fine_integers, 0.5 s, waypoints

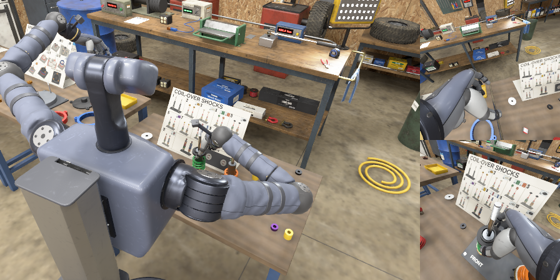R 486 -32 936, -8 45 -89, 99 17 0, 33, tips 14 13 124, 15 79 125, 6 45 63, -10 43 56, -22 42 51. L 580 482 1182, 0 -45 -89, -100 1 0, 47, tips 15 -4 124, 15 -89 125, 6 -43 74, -10 -40 66, -21 -39 59. Base. Camera -372 -400 1687, 75 29 -60, 39 -92 5
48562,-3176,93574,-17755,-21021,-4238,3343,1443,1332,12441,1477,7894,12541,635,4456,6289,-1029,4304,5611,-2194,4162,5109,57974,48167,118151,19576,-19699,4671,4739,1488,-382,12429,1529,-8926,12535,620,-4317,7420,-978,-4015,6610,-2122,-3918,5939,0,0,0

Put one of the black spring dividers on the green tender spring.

48538,-3197,90362,-17761,-21015,-4255,1803,1587,2886,12235,1597,6313,12332,637,4460,6283,-1065,4259,5566,-2154,4159,5106,57976,48179,118154,19576,-19699,4672,4757,1502,-312,12424,1532,-8943,12534,619,-4275,7494,-982,-4025,6554,-2103,-3923,5934,8,0,-3
